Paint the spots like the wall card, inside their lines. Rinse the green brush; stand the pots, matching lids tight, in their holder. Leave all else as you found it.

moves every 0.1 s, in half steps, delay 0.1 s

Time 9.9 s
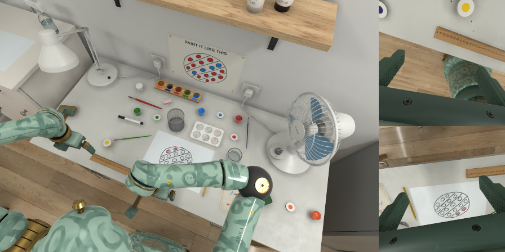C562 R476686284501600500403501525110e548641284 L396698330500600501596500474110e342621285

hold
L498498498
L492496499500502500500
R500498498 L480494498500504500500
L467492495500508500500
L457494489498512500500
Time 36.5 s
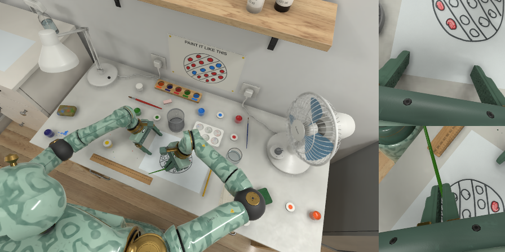C562 R479725316452584473451500587004e550666275 L465734349551583478461500408096e374703329

R504500506
R510500503
R512500499
R507500493
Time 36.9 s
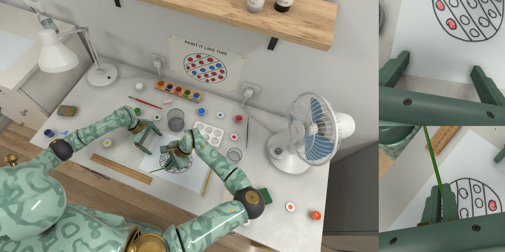C562 R480725318452584473451500587004e550666274 L465734349551583478461500408096e374703329

R501500492
R493500493
R490500495
R488500499
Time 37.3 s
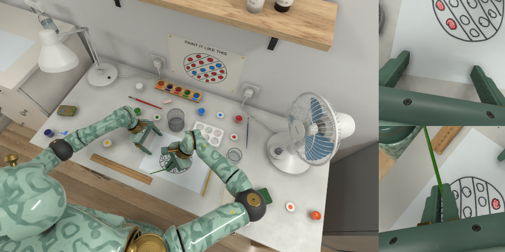C562 R480725316452584473451500587004e550666274 L465734349551583478461500408096e374703329

R488500503
R491500507
R497500508
R505498510
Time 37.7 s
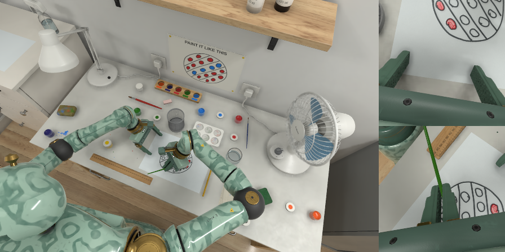C562 R478725317452584473451500587004e549666276 L465734349551583478461500408096e374703329

R509498507
R510500505
R512500501
R514500499
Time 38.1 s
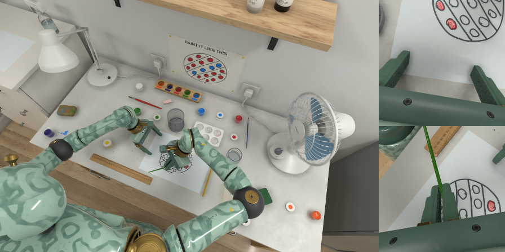C562 R480725318452584473451500587004e549666275 L465734349551583478461500408096e374703329

R510500495
R503500492
R495500490
R489500493
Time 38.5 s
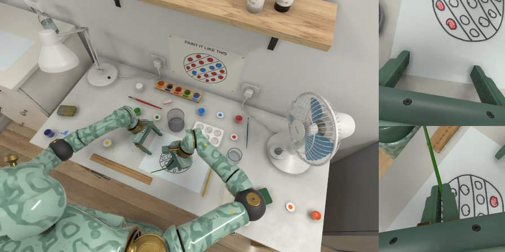C562 R481725317452584473451500587004e550666274 L465734349551583478461500408096e374703329

R490494497
R492484503500502500500
R498452520498516504500
R503424540496534506500
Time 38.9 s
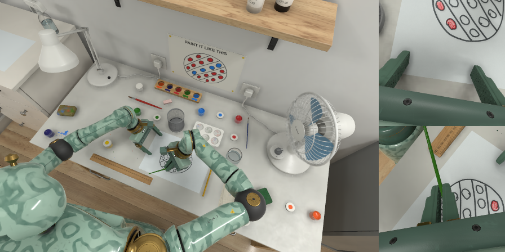C562 R480723316452584473451500587004e550666274 L465734349551583478461500408096e374703329

R515438567497554510500
R525468588497568514500
R538484603499576516500e509506481
R551486610501578516500
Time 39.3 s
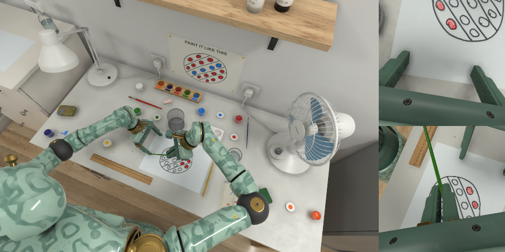C562 R482711330440579491486500599004e551664271 L465734349551583478461500408096e374703329

R567486613503578514500
R581486614505578514500
R593486609509576513500 L498508500
R604486602511574511500
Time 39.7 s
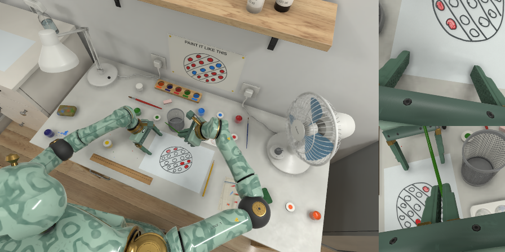C562 R495708354437573528541501591004e552666269 L465734349551583478461500408096e374703329

R614486595511572509500 L498510500
R619486587511570507500
R624488576510568505500
R632486568512566505500e498492506
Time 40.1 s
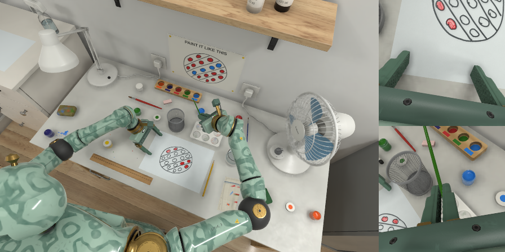C562 R521705377459564565585501553004e552667269 L465734349551583478461500408096e374703329

R635486561512566503500
R628486550512562501500
R581492530508538499500
R533498509
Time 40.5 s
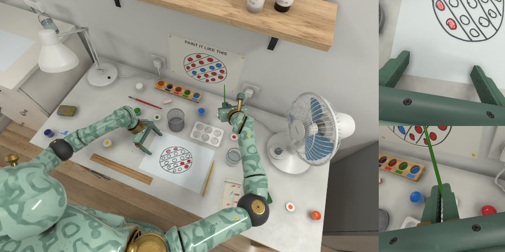C562 R548702389490558581599501511004e551665271 L465734349551583478461500408096e374703329

R506502502500504498500
hold
hold
R550504520
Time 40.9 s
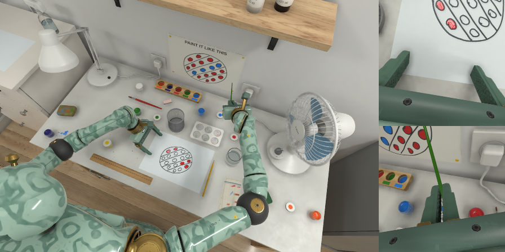C562 R550702389493557582600500508004e551665271 L465734349551583478461500408096e374703329

R591510539
R573526530
R533540513
R512544505 L498508500
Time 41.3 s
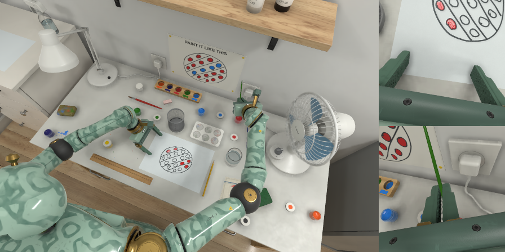C562 R562705395492558581600501509004e547668280 L465734349551583478461500408096e374703329

R502544502
R500538500
R500528500
R500514500
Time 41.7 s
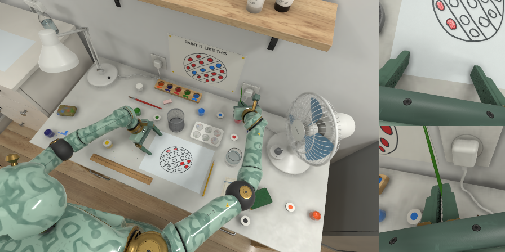C562 R563714395493558582600500508004e545673281 L465734349551584478461500408096e374703329

L498510500
hold
R500498500
R500490500
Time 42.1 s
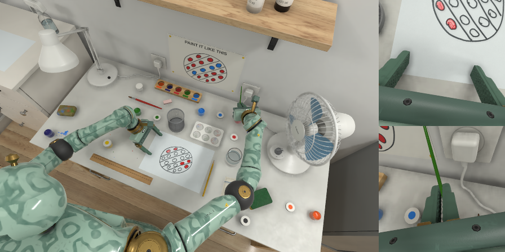C562 R563715395493557582600500508004e545674282 L465734349551583478461500408096e374703329

R500476500
R494450498500496500500
R479430494498488500500
R436450475492462499500
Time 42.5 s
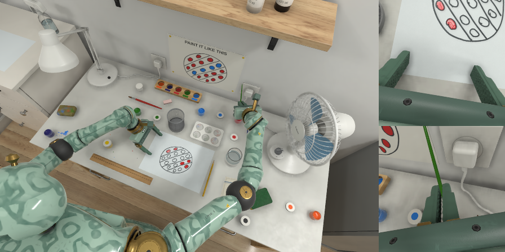C562 R562708395491558581599500511004e546669280 L465734349551583478461500408096e374703329

R392482456488438497500
R371504444488424495500
R366512434487420493500
R368516428487420493500
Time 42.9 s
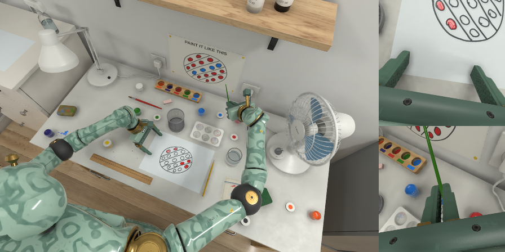C562 R544704387465563569589499546004e548667278 L465734349551583478461500408096e374703329

R371516422487420491500
R377516417489422489500
R381516411491422489500
R386518407493422489500
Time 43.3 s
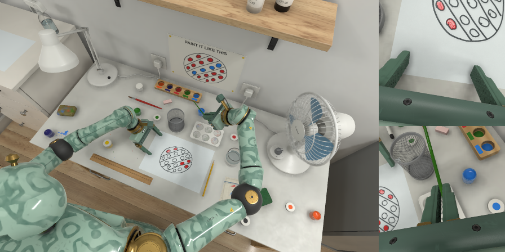C562 R514707368438573530543499590004e548666278 L465734349551583478461500408096e374703329

R392518404497422486500e493484513
R398516400499422486500
R405518395499422486500
R420530402501428486500
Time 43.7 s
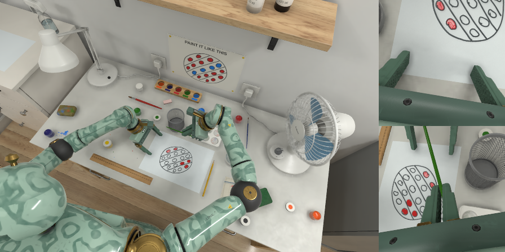C562 R494710349438579497494499600004e547664280 L465734349551583478461500408096e374703329

R435542417503438488500
R460554447502460494500
R482558475500482498500
R495540492
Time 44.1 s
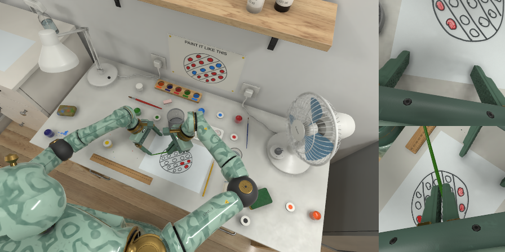C562 R480720331452584474452500587004e544666284 L465734349551583478461500408096e374703329

R500514498500498500500
R500502500
L498508500
hold
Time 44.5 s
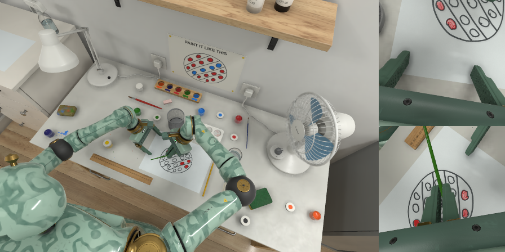C562 R480724331452584473450500587004e544667284 L465734349551583478461500408096e374703329

L498510500
hold
hold
hold
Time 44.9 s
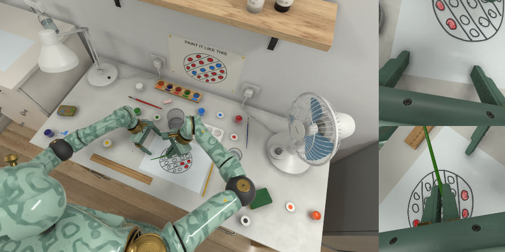C562 R480724331452584473450500587004e544667284 L465734349551583478461500408096e374703329

hold
hold
hold
hold
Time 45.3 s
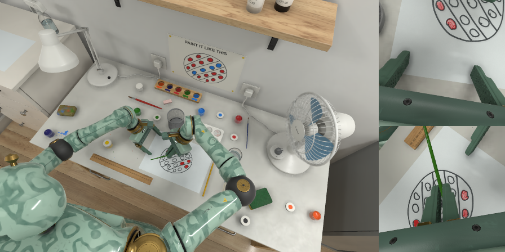C562 R480724331452584473450500587004e544667284 L465734349551583478461500408096e374703329

hold
hold
hold
hold
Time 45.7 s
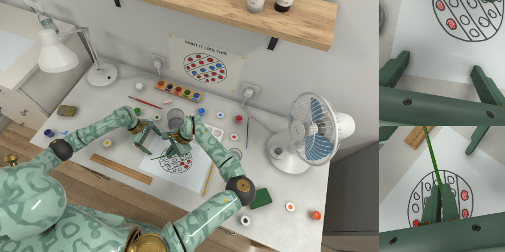C562 R480724331452584473450500587004e544667284 L465734349551583478461500408096e374703329

hold
hold
hold
hold
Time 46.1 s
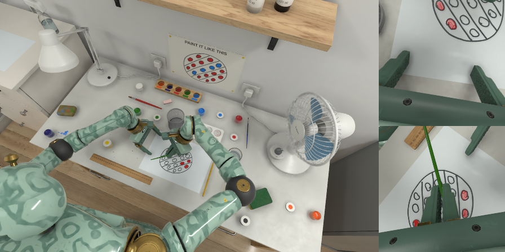C562 R480724331452584473450500587004e544667284 L465734349551583478461500408096e374703329

hold
hold
hold
R500504502
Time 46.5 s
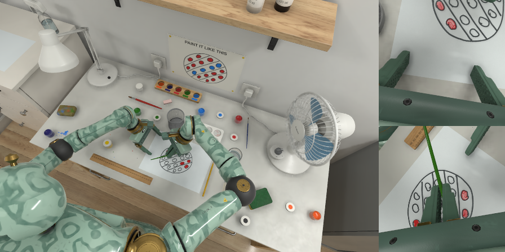C562 R480724331452584473450500587004e544667284 L465734349551583478461500408096e374703329

R502510502
R504508500
R502502498
R498500496
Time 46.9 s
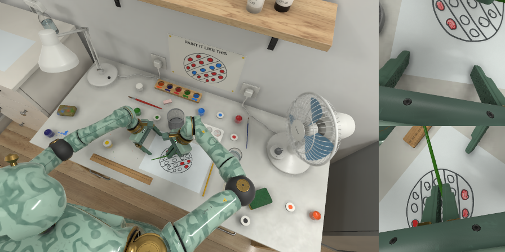C562 R481725331452583473450500587004e544667284 L465734349551583478461500408096e374703329

R494500498
R492500503
R494498506
R499498508
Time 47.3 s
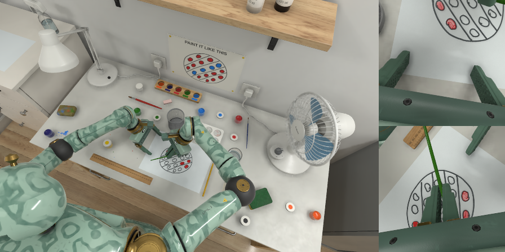C562 R479725331452584473450500587004e544667285 L465734349551583478461500408096e374703329

R505500508
R508500503
R510500501
R510500495
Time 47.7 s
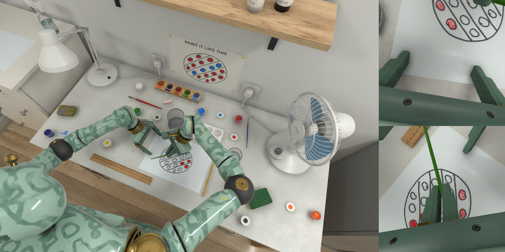C562 R480725332452584473450500587004e544667285 L465734349551583478461500408096e374703329

R507500491
R501500490
R495500490
R492500495
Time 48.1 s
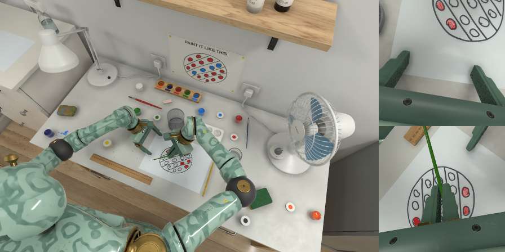C562 R482725331452584473450500587004e545667283 L465734349551583478461500408096e374703329

R490500499
R488500503
R488500505
R493500507
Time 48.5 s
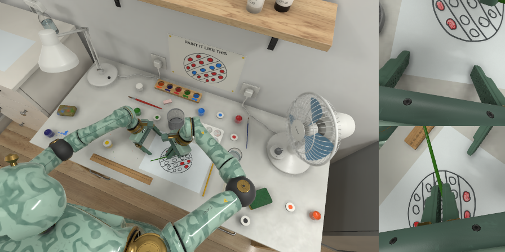C562 R480725330452584473450500587004e544668284 L465734349551583478461500408096e374703329

R499498508
R503498510
R507500509
R510500505
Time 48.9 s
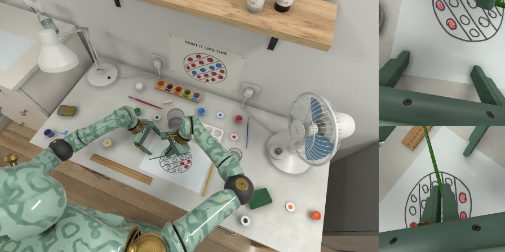C562 R479725332452584473450500587004e543668285 L465734349551583478461500408096e374703329

R510500501
R510500499
R510500497
R507500493
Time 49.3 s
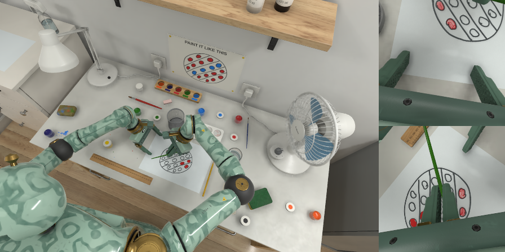C562 R481725332452584473450500587004e544667284 L465734349551583478461500408096e374703329

R503500490
R497500490
R493500493
R492494497
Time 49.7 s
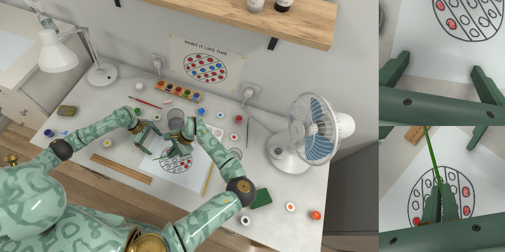C562 R481725330452584473450500587004e545667283 L465734349551583478461500408096e374703329

R486490499
R463494495
R445500490
R459506493
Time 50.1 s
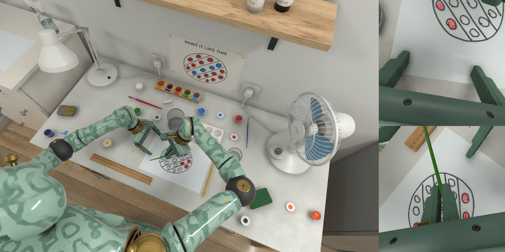C562 R477724330452584473450500587004e544667284 L465734349551583478461500408096e374703329

R484508497
R498506496
R500502496
R498498496
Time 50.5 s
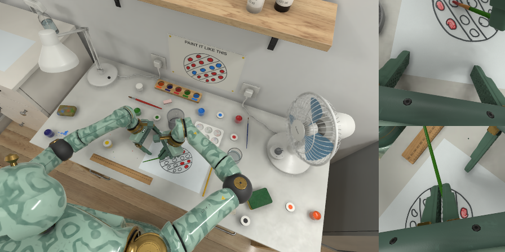C562 R472725328452584473450500587004e543669286 L465734349551583478461500408096e374703329

R494498498
R496500504
R499500508e497492508
R505500508
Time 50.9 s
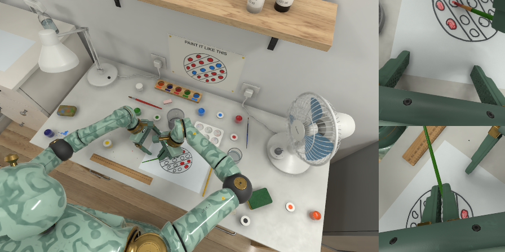C562 R471725329452584473450500587004e542668287 L465734349551583478461500408096e374703329

R508500505
R510500497
R507500491 L498508500
R501500492
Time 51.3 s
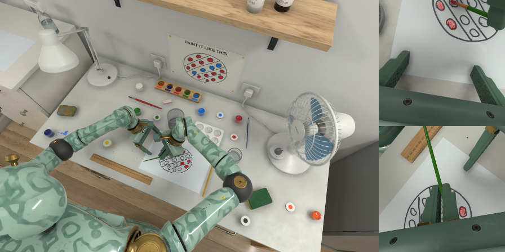C562 R473725329452584473450500587004e543668286 L465734349551583478461500408096e374703329

R496500494 L498510500
R492500495
R492500497
R492500501
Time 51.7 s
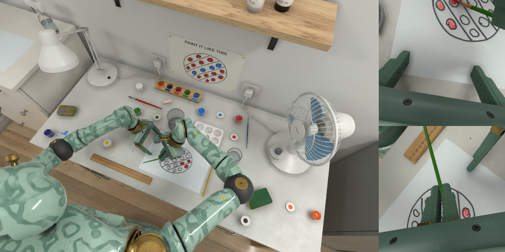C562 R472725328452584473450500587004e543668286 L465734349551583478461500408096e374703329

R490500503
R494500506
R501498510
R505498510
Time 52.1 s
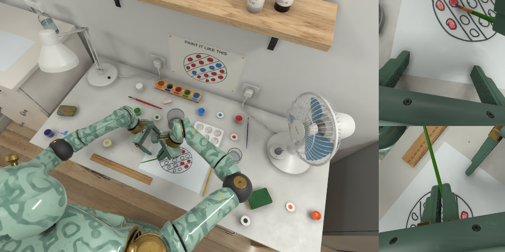C562 R471725328452584473450500587004e542668287 L465734349551583478461500408096e374703329

R505500508
R506500506
R510500503
R510500499
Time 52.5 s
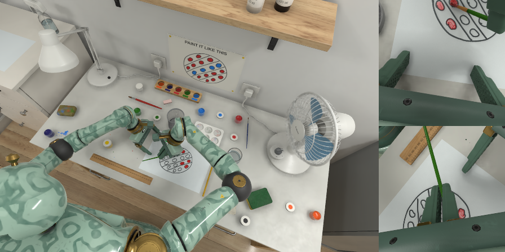C562 R472725330452584473450500587004e542668287 L465734349551583478461500408096e374703329

R508500495
R503500492
R501500492
R497500492
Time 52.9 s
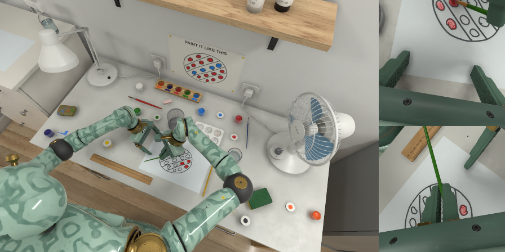C562 R473725329452584473450500587004e543668286 L465734349551583478461500408096e374703329

R494500494
R492494497
R488490499
R465492493
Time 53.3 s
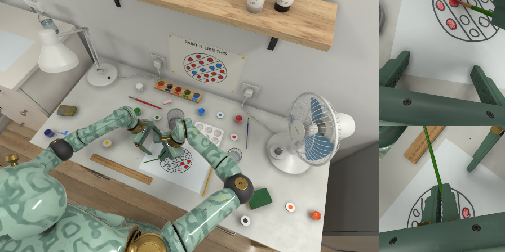C562 R472724328452584473450500587004e543668286 L465734349551583478461500408096e374703329

R445496484
R457498487
hold
R498500500
